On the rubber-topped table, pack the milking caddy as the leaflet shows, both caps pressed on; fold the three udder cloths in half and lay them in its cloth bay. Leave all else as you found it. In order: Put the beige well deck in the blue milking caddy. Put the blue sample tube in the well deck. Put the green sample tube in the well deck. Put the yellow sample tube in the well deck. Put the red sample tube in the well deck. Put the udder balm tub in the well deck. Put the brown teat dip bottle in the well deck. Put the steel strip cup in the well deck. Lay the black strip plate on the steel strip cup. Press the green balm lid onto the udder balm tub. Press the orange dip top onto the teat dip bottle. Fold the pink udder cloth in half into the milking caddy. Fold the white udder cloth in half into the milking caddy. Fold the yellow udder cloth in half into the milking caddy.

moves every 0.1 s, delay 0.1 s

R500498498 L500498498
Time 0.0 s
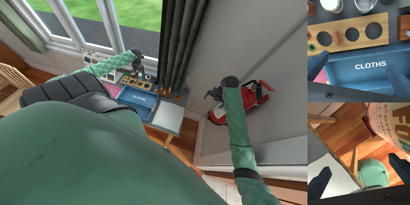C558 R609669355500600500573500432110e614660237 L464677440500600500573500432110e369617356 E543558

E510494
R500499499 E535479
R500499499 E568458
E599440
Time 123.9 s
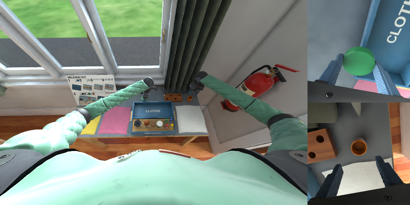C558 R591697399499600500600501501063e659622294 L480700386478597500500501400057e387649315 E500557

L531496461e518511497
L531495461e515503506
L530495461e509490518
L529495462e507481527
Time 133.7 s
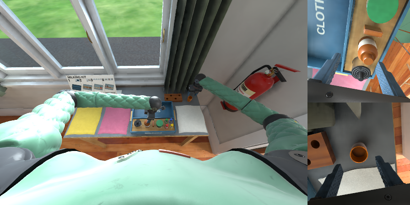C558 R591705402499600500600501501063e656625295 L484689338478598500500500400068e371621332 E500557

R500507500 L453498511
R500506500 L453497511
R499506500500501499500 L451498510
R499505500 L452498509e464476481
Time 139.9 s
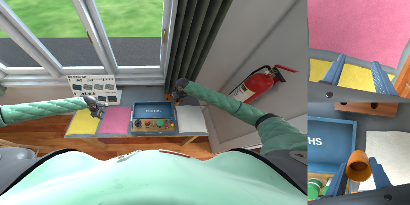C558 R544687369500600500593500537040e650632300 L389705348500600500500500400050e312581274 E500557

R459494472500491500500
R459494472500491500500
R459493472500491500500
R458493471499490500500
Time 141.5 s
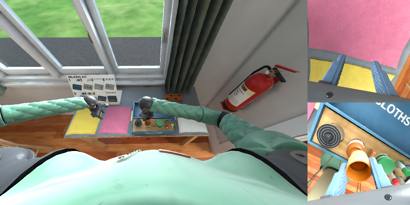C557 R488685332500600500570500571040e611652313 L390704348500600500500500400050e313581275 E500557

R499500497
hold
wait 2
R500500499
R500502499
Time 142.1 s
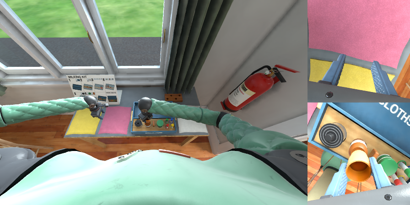C557 R487686331500600500570500572040e610652313 L390705348500600500500500400050e313581275 E500557

R500503499
R500502499
R500502499
R501503499
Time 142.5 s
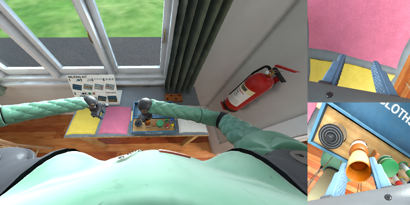C557 R487687331500600500570500572040e610652313 L390705348500600500500500400050e313581275 E500557

R501503499
R501503499
R501503499
R501503499
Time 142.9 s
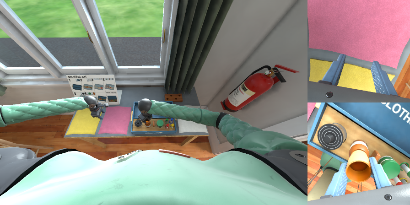C557 R487689331500600500570500572040e610653312 L390705348500600500500500400050e313581275 E500557

R501503499
R501503499
R501503499
R501502499
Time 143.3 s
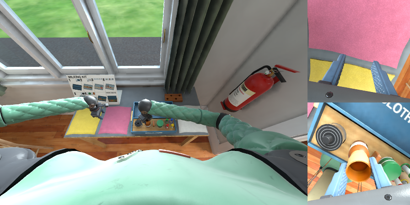C557 R487691331500600500570500572040e611653312 L390705348500600500500500400050e313581275 E500557

R501502499
R501503499
R501499499
hold
hold
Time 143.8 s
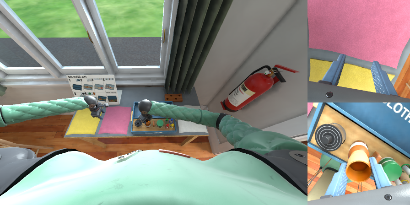C557 R487691331500600500570500572040e611653312 L390705348500600500500500400050e313582275 E500557

hold
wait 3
R501502499
R501505498
R501506498
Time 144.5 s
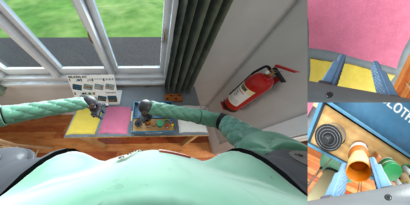C557 R487691331500600500570500572040e611653312 L390705348500600500500500400050e313582275 E500557

R501507499
R501508499
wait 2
R501508499
hold
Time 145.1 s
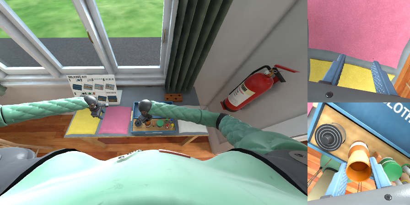C557 R487692332500600500570500572040e610653312 L390705349500600500500500400050e313582276 E500557

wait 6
R501507498
hold
R501508499
hold
hold
R501506498
R501504498
R501502498
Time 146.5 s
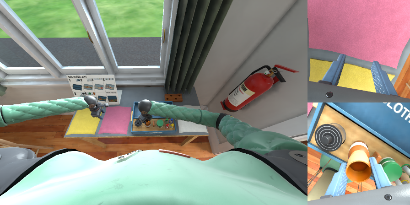C557 R487692332500600500570500572040e610653312 L390705349500600500500500400050e313582275 E500557

R501500499
R501498498
R501497498
R501496499
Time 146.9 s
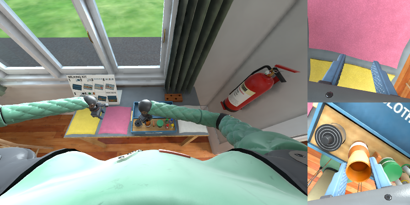C558 R487691331500600500570500572040e611653311 L390704348500600500500500400050e313581275 E500557

hold
hold
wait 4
R501499499
R501500499
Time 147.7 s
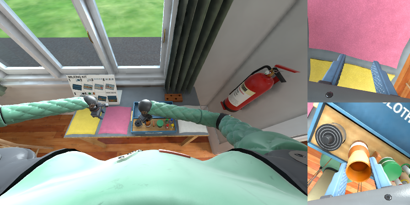C558 R487691331500600500570500572040e611653311 L390704348500600500500500400050e313581275 E500557

R501501499
R501502499
R501502499
R501499499
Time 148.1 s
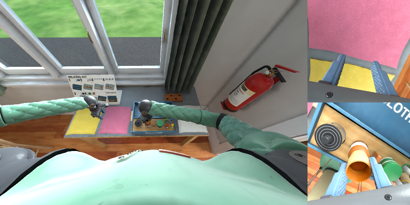C557 R487692331500600500570500572040e611653311 L390705348500600500500500400050e313582275 E500557

hold
hold
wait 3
R501499499500500500513
hold
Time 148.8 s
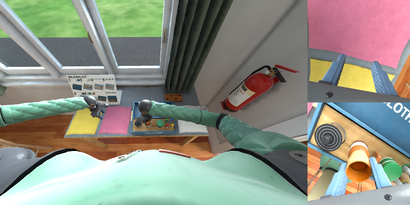C557 R487692331500600500570500572046e611653311 L390704348500600500500500400050e313581275 E500557

hold
hold
hold
L501498499
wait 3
R500490498 L501500499
R500481499 L501502500
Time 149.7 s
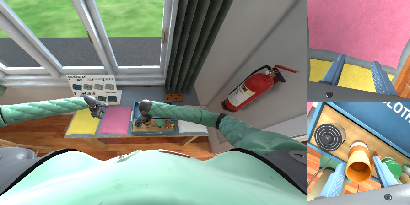C557 R487690331500600500570500572053e610653312 L390705348500600500500500400050e313582275 E500557

R495475501500498500500 L501503500
R488474504500495500500e485485529 L501504500500501500500
R476483508500489500500e477477542 L501505501
R465494514500484500500e466480540 L501506501500501500500
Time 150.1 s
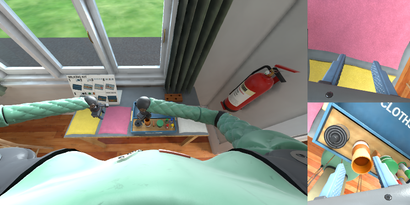C557 R481681333500600500563500577053e605647322 L390707349500600500500500400050e313583276 E500557

R459500515500482500500 L501507501
R458501514500481500500 L501508500500501500500
R459501513500481500500 L502509500
R460501513500482500500 L502509500
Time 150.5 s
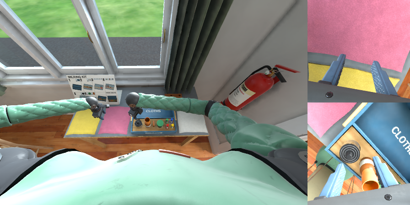C558 R466682339501600500543500590053e588643333 L390711349500600500498500400050e315585277 E500557

R460503514501483501500 L502510500501501500500
R460509514501483501500 L501512500
R462519512500484501500 L501512499
R468528510500486500497 L501510499
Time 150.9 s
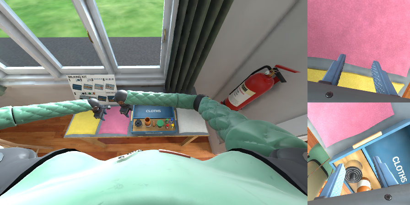C558 R446687346501600500515500599053e572640340 L391717350500600500497500400050e316588278 E500557

R476538507500490501500 L501509499
R483544503501494501500 L501509499
R491542501501497501500 L501507499
R493539500501498501500e486508493 L501506499
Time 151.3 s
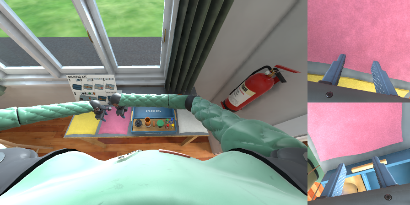C558 R438705348501600500504500600050e563643337 L391721349500600500497500400050e318590279 E500557

R497533500500499501500 L501505499
R499528500 L501505499
R500524500 L501503499
R501521499 L501502499
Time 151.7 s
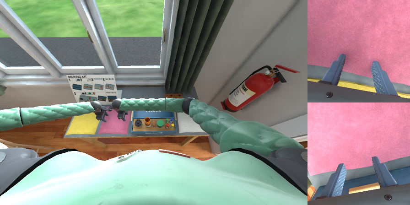C558 R436717348500600500503500600050e561646334 L391724350500600500498500400050e318592280 E500557

R501517498 L501501499
R501513499 L501500499
R501506500
L501499499
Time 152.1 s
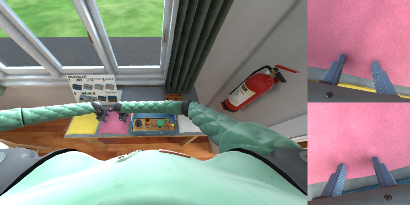C558 R436725348500600500503500600050e560648332 L391725350500600500497500400050e319592280 E500557

hold
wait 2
R501500499 L500499499
R501501499 L500501499
R501501499 L501501499
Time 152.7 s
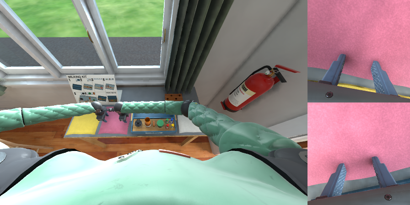C558 R436725348500600500503500600050e560648332 L391725350500600500497500400050e319592280 E500557

R500501499 L501501499
R500501499500500500497 L501501499
R501502499 L501501499
L501501499
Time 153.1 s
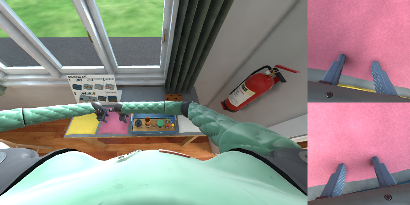C558 R436726349500600500503500600048e560648332 L391726350500600500497500400050e319593281 E500557

hold
hold
R501501499500500500496 L501501499500500500494
hold
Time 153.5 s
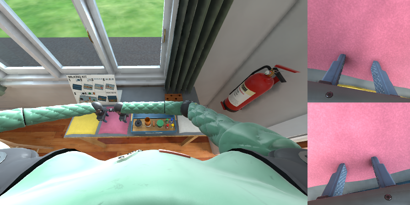C557 R436726349500600500503500600045e559648332 L391726350500600500497500400050e319593281 E500557

hold
R501502499
R501501499500500500494 L501501499500500500494
hold
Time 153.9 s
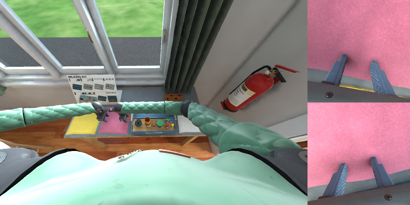C557 R436726349500600500503500600040e559648332 L391726350500600500497500400040e319593281 E500557

R501501499500500500494 L501500499500500500494
hold
R501502499500500500494 L501501499500500500494
R501501498
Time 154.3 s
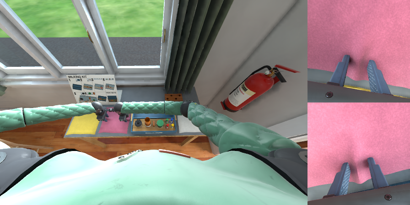C558 R436726349500600500503500600030e559648332 L391726350500600500497500400030e319593281 E500557

R501501498500500500494 L500500499500500500494
hold
R502501499500500500494 L501501499500500500494
hold
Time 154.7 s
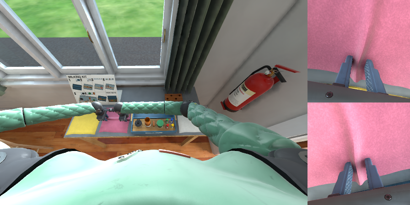C558 R436726349500600500503500600020e559648332 L391726350500600500497500400020e319593281 E500557

R502501499500500500494 L501501498500500500494
hold
R501501499500500500495 L500500498500499501495
hold
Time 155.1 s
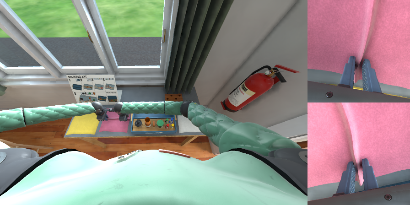C558 R436726349500600500503500600011e559648332 L391726350500600500498500400010e319593281 E500557

R502502499500500500496 L501501499500500500497
hold
R502501499
hold
hold
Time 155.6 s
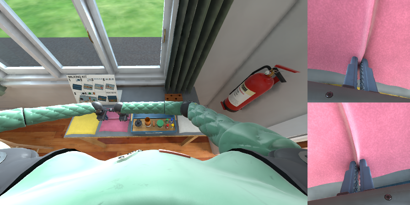C557 R436726349500600500503500600006e559648332 L391726350500600500498500400007e319593281 E500557

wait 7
R501502499
hold
hold
L501501499
R502501499
hold
hold
hold
hold
hold
hold
R501502500
hold
hold
R502501499
hold
hold
hold
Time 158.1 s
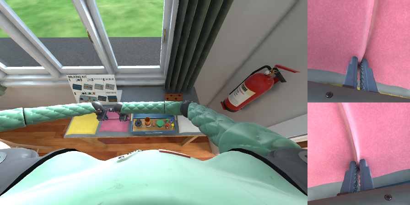C557 R436726349500600500503500600006e559648332 L391726350500600500498500400007e319593281 E500557

hold
R501502500
hold
hold
R502501499
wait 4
R501502500
hold
hold
R502501499
hold
hold
hold
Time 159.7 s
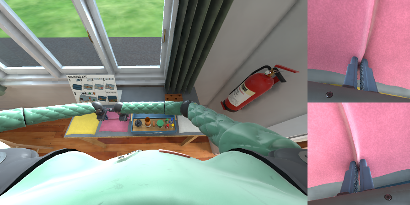C557 R436726349500600500503500600006e559648332 L391726350500600500498500400007e319593281 E500557

R501502500
hold
hold
hold
R502501499
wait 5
R501494500 L501493499
R501486500 L501485499
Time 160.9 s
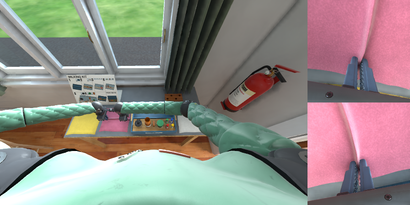C558 R436724349500600500503500600006e560648332 L391724350500600500498500400006e319593281 E500557

R502479499 L500479499
R502475498 L501475498
R501474499 L501473499
R501475499 L501474499
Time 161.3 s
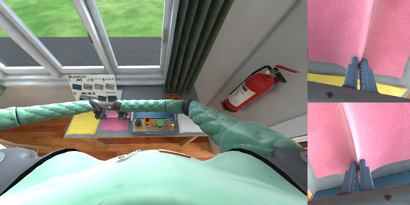C558 R436716348500600500503500600006e561646334 L391715349500600500498500400006e316588278 E500557

R501476499 L501476499
R501476499 L501476499
R501476500 L500475499
R501475499 L501475499
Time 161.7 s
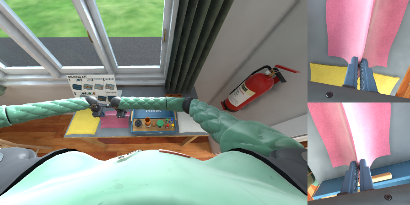C558 R436706348500600500503500600006e562643337 L391705349500600500498500400006e314583275 E500557

R501475499e497490508 L501475499
R501475499e497490509 L501475499
R501475499 L501475499
R501475499 L501475499
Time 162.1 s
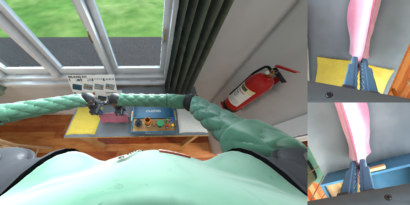C558 R436695348500600500503500600006e563640340 L391695349500600500498500400006e312578272 E500557

R502475499 L501475499
R502475499 L502475499
R505475500 L505475500
R510475502 L509475501
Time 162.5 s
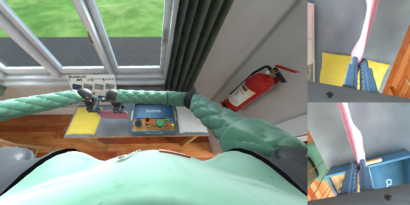C558 R437685349500600500503500600006e563637343 L392685350500600500498500400006e311574270 E500557

R517479503500499500500 L516478502e502499509
R523484505 L523483502500499500500e505503516
R527489506500499500500 L528489505
R530494507500499500500 L530494505500499500500
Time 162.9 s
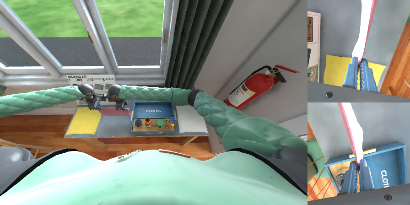C558 R446678351500600501502499600006e572634345 L400678351500600500498500400006e312575275 E500557

R532497507500499500500 L532497505500498500500
R532497507500499500500 L532498505
R531498507500499500500 L531498505
R529498506500499500500 L529497504500499500500
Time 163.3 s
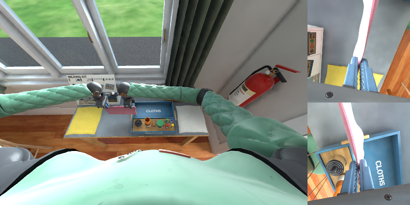C558 R459677354500600501500499600006e585632343 L413677354500600500500500400006e317581284 E500557

R522498504500499499500 L522498503
R515498502500499499500 L514498502
R508499501 L507499500
hold
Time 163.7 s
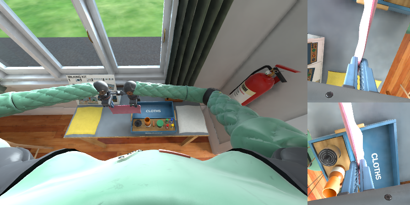C558 R465677356500600500499500600006e590631343 L420677355500600500501500400006e319585289 E500557

hold
hold
hold
hold
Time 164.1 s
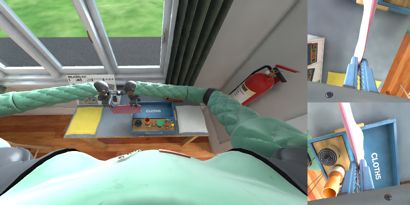C558 R466677356501600500499500600006e591631343 L420677355500600500501500400006e319585289 E500557

hold
hold
hold
hold
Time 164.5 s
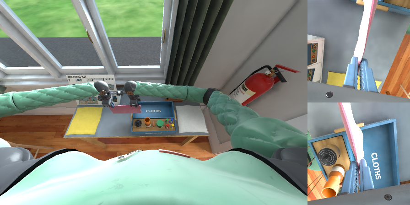C558 R466677356501600500499500600006e590631343 L420677355500600500501500400006e319585289 E500557

hold
hold
hold
R510499499e507496500 L509498499
R519499499e516495498 L519498499
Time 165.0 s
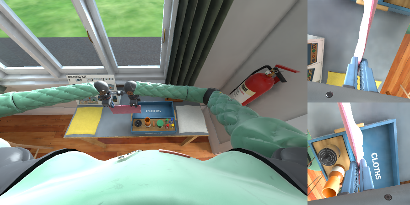C558 R466677356501600500499500600006e592630343 L420677355500600500501500400006e320585290 E500557

R528499499e523496496 L528499499
R532499498e527497494 L532499499500500501500
R534499498e529495493 L534499498
R534499498 L534499498
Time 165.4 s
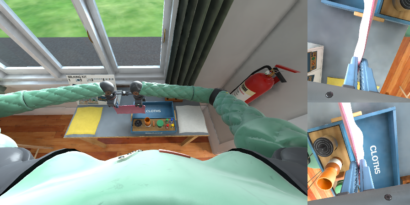C558 R477677356500600501499499600006e604628340 L432677355500600500501500400006e326591299 E500557

R534499498 L533499498e519513525
R534499498 L534499499e521512527
R535499498 L535499499
R534499498500501500500 L534499498
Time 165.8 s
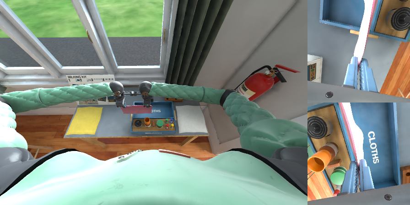C558 R493678355500600501499499600006e618626335 L448677355500600500501500400006e334597309 E500557

R534499498 L534499498
R535499499 L534499499
R534499499 L534499499501501500500
R534500498 L533499499
